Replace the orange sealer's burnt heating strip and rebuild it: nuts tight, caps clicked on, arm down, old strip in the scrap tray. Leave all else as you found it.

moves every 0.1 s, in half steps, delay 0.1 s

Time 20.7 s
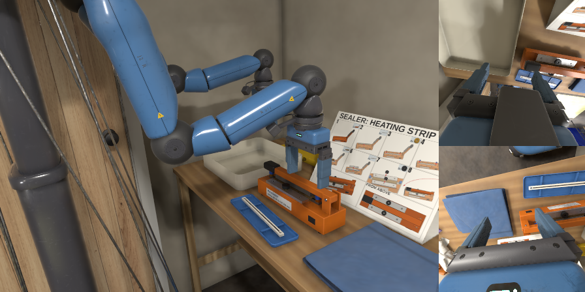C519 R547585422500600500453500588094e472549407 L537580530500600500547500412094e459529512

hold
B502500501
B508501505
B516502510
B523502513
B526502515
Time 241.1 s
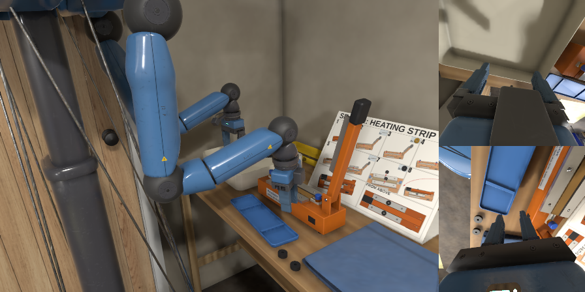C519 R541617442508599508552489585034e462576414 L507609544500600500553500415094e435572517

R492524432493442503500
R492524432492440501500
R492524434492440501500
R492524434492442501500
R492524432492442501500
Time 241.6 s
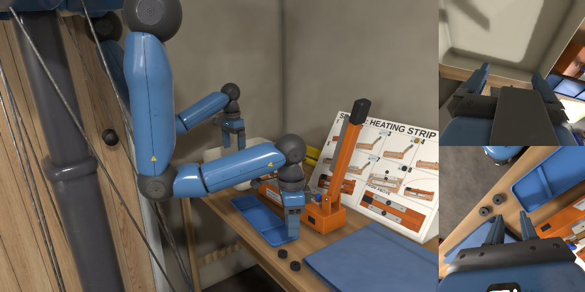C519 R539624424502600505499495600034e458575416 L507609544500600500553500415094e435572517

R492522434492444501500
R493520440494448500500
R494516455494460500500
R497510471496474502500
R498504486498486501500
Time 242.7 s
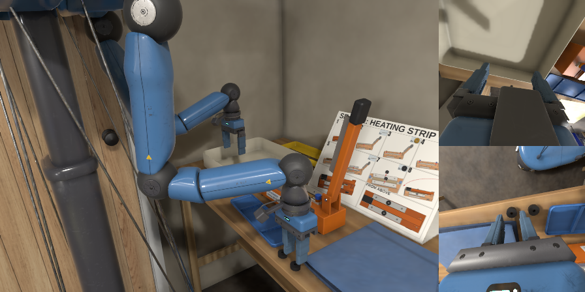C519 R537630407500600500452500588034e458575418 L507609544500600500553500415094e435572517

R501536502
R501528502
R500516500
hold
hold
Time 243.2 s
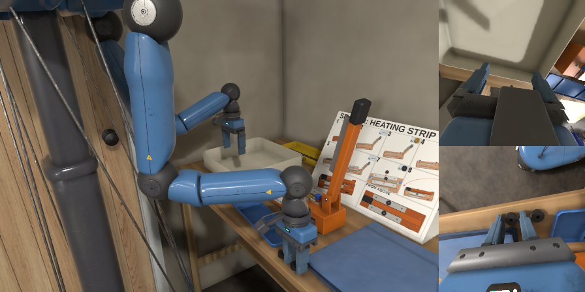C519 R537638407500600500452500588034e458575418 L507609544500600500553500415094e435572517

R500498500500502500481
hold
R500500500
hold
hold
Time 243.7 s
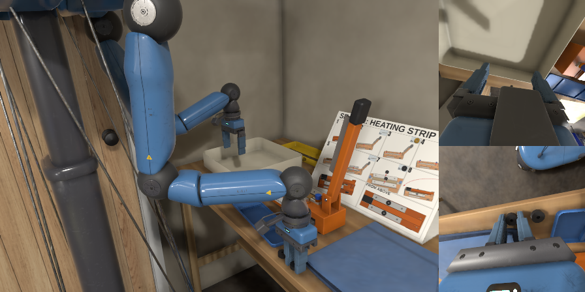C519 R537638407500600500453500588024e458575418 L507609544500600500553500415094e435572517

hold
R500494500
R500488500
R500482500
R499476503500498500500
R498462512500494500500
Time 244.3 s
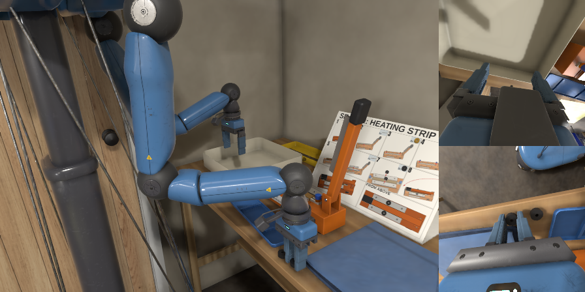C519 R537635407500600500453500588024e458575418 L507609544500600500553500415094e435572517

R497446525500490500500
R497434545500482500500
R497430562500474500500
R500436574501466502500
R508446583501460502500
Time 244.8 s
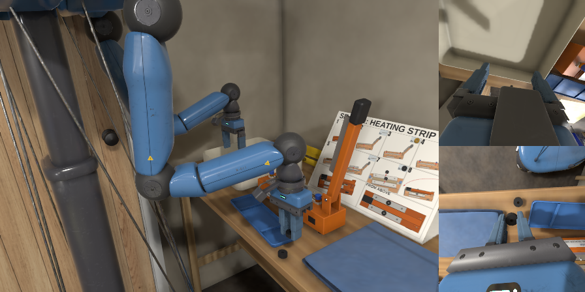C519 R536619419501600499438501579024e457575417 L507609544500600500553500415094e435572517

R520466591503454501500
R531484596503448501500
R537494600500442500500
R537498601500442500500
R540500603503442501500
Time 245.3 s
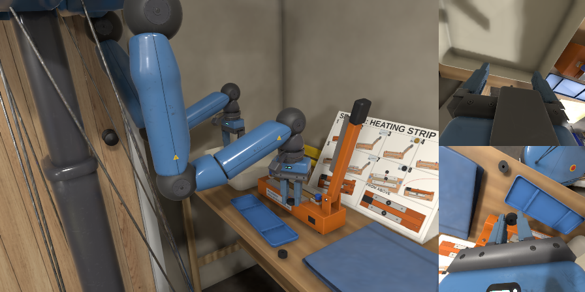C519 R543612444500600499409501541024e469576417 L507609544500600500553500415094e435572517

R540500603503444501500
R540498603502452499500
R539496601502460499500
R538494597502470499500
R535494590502478499500
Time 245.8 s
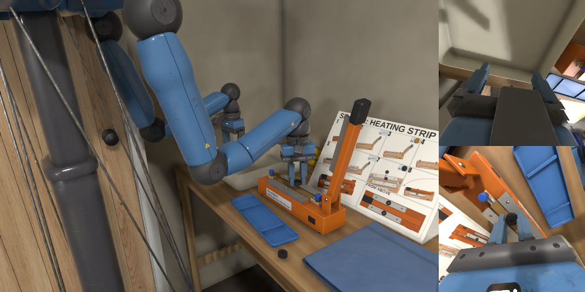C519 R553612472500600499400500498024e487573428 L507609544500600500553500415094e435572517

R526496567500484500500
R516498545500490500500
R508498520502496499500
hold
hold
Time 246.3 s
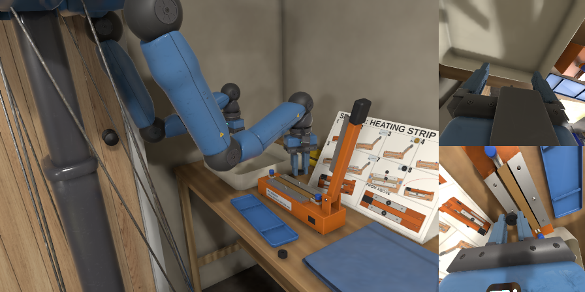C519 R559611485500600500401500487024e497569438 L507609544500600500553500415094e435572517

hold
hold
R498506501
R498514501
R498522501
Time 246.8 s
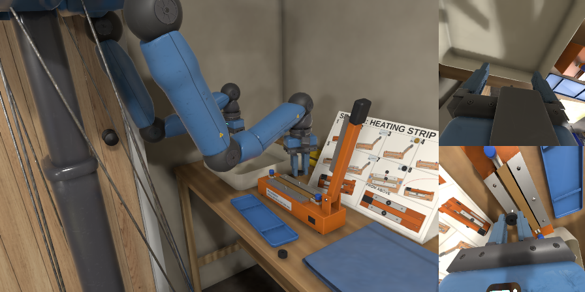C519 R558612485500600500401500487024e496569437 L507609544500600500553500415094e435572517

R498528501
R498526501
R498520501
R500512500
R500506500
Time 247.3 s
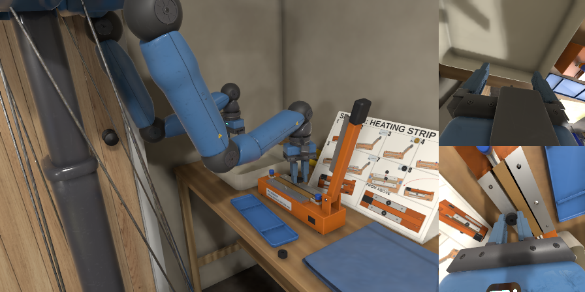C519 R558619485500600500401500488024e495570437 L507609544500600500553500415094e435572517

R500502500
hold
hold
hold
R500502500500520500500
R500502500500546500500
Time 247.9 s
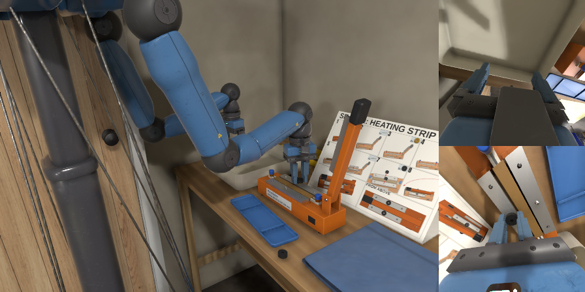C519 R558619485500600500401500487024e495570437 L507609544500600500553500415094e435572517

R500502500500574500500
R500502500500594500500
R498502501500602500500
R497502499500604500500
R497502499500604500500
